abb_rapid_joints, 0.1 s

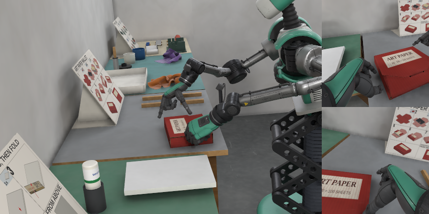R joints 69 2 -60 85 29 -76 73, 563 175 47, -7 43 -90, 100 3 -7, 83, tips 14 -24 118, 15 104 124, 6 44 75, -10 40 66, -21 39 59. L joints 96 114 -100 121 101 -29 25, 434 400 34, 15 -52 -84, -96 -29 1, 24, tips 15 -20 125, 15 -74 126, 6 -44 74, -10 -40 66, -21 -39 60. Torso joints 165. Base. Camera 236 1759 618, 22 -92 -31, -98 -20 -8
T_ROB_R: MoveAbsJ [69.3,1.5,-59.8,84.8,29.5,-75.9,73.1], vmax, fine, tool0;
T_ROB_R: g_MoveTo 82.6;
T_ROB_R: Set_thumb [14.1,-23.9,118.2];
T_ROB_R: Set_index [15.0,103.6,124.4];
T_ROB_R: Set_middle [5.9,43.8,74.8];
T_ROB_R: Set_ring [-10.1,39.8,66.2];
T_ROB_R: Set_little [-21.1,38.8,59.4];
T_ROB_L: MoveAbsJ [95.9,113.6,-99.7,121.4,100.8,-28.6,24.9], vmax, fine, tool0;
T_ROB_L: g_MoveTo 24.4;
T_ROB_L: Set_thumb [15.3,-19.5,124.6];
T_ROB_L: Set_index [14.9,-74.1,125.5];
T_ROB_L: Set_middle [6.3,-43.7,74.2];
T_ROB_L: Set_ring [-9.6,-39.8,65.7];
T_ROB_L: Set_little [-21.1,-38.7,59.6];
Set_torso [165.4];
Set_base [0.0,0.0,0.0];

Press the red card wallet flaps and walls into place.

T_ROB_R: MoveAbsJ [69.3,0.9,-59.2,82.9,31.6,-76.2,71.8], vmax, fine, tool0;
T_ROB_R: g_MoveTo 82.9;
T_ROB_R: Set_thumb [14.2,-24.2,118.0];
T_ROB_R: Set_index [15.0,105.2,124.3];
T_ROB_R: Set_middle [5.9,43.8,74.7];
T_ROB_R: Set_ring [-10.1,39.9,65.9];
T_ROB_R: Set_little [-21.6,38.5,59.9];
T_ROB_L: g_MoveTo 24.1;
T_ROB_L: Set_thumb [15.1,-19.4,124.6];
T_ROB_L: Set_index [15.0,-74.0,125.4];
T_ROB_L: Set_middle [6.3,-43.7,74.3];
T_ROB_L: Set_ring [-9.7,-39.9,65.9];
T_ROB_L: Set_little [-20.8,-38.7,59.7];
Set_base [0.0,-0.1,0.0];
